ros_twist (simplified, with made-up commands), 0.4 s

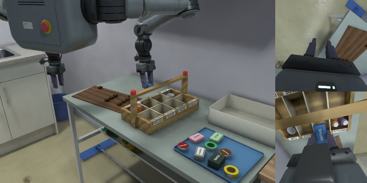R 399 -187 178, -4 -12 -99, -94 33 0, 37. L 234 311 147, 0 0 -100, 100 -2 -1, 34. Base. Camera -674 -751 666, 79 46 -40, 49 -87 -3

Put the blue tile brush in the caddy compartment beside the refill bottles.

right_twist: {linear: {x: 0.000, y: 0.002, z: -0.154}, angular: {x: -0.16, y: 0.06, z: 0.01}}
right_gripper: {position: 0.031}
left_twist: {linear: {x: 0.000, y: 0.000, z: 0.000}, angular: {x: 0.00, y: 0.00, z: 0.00}}
left_gripper: {position: 0.034}
cmd_vel: {linear: {x: 0.000, y: 0.000}, angular: {z: 0.000}}
